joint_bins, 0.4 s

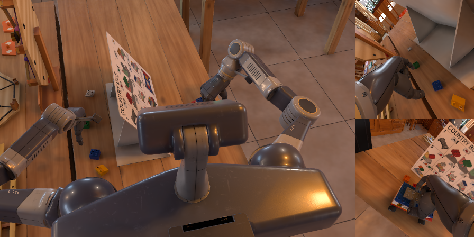R joints 36 78 -75 52 109 -99 -84, 526 -208 103, -12 -4 -99, -25 97 -1, 16, tips 18 25 106, 19 67 107, 6 45 63, -10 43 56, -22 42 51. L joints 65 90 -95 103 68 -53 35, 522 258 112, 0 0 -100, -98 18 0, 48, tips 15 -3 124, 15 -90 125, 6 -43 74, -10 -40 66, -21 -39 59. Torso joints 485. Base. Camera -319 101 1129, 63 -13 -77, -21 -98 0

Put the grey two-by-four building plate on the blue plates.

127 129 127 128 126 128 129 4 128 127 129 128 126 127 128 128 128 128 128 128 128 128 128 128 128 128 128 128 128 128 130 128 128 128 128 128 128 128 128 128 128 128 128 128 128 128 128 128 128 128
